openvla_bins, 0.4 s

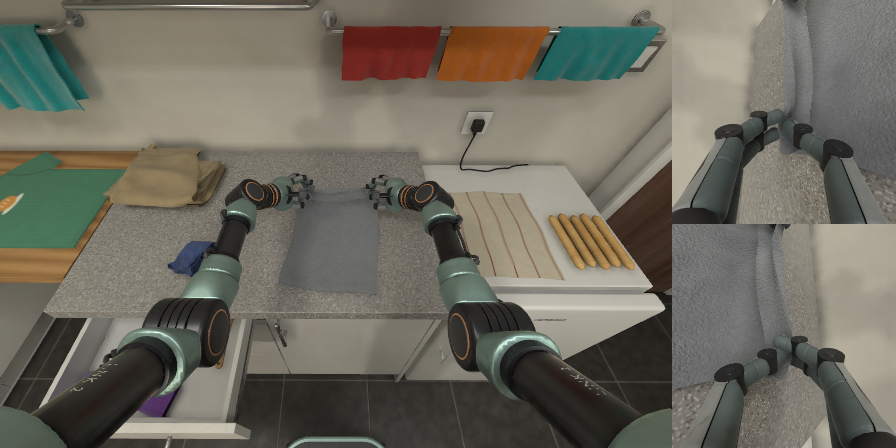R 101 -95 875, -50 -19 85, 1 -98 -21, 0, tips 0 -3 143, 12 -3 143, -12 10 146. L -83 -98 874, 51 -18 84, 0 98 21, 0, tips 0 7 146, 12 -8 147, -12 -11 147. Base. Head 0 50. Camera 837, 0 -63 -77

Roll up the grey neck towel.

128 128 133 128 128 128 0 128 128 128 128 128 128 128 128 128 128 128 134 129 128 128 0 128 128 128 128 128 128 128 128 128 128 128 128 128 128
